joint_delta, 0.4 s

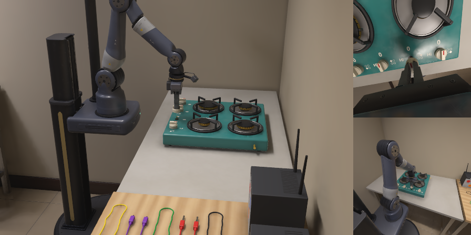R joints 9 18 111 0 51 -13, 382 -50 972, -1 0 -100, 8 -100 0, 10. Torso joints 522. Base. Camera 634 -1807 1650, -13 91 -38, 99 14 0

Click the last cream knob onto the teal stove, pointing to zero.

R490511481502503554490 B500500500
